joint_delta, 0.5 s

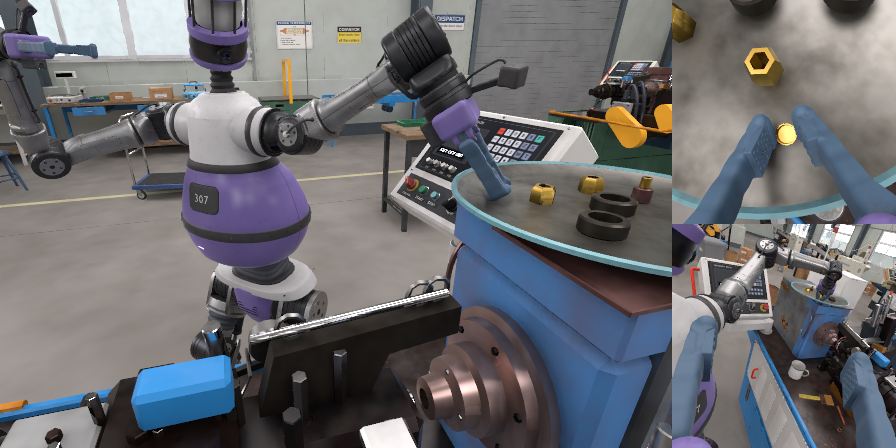R joints 72 29 -16 104 -46 79 -21, 352 -117 613, -32 94 -7, 94 33 4, 100. L joints 12 122 -17 81 -93 87 -98, 318 771 433, -8 57 -82, 99 14 0, 15. Torso joints 258. Camera 852 835 595, -79 -47 -40, -50 86 -1

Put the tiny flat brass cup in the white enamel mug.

L505542545517539540472497
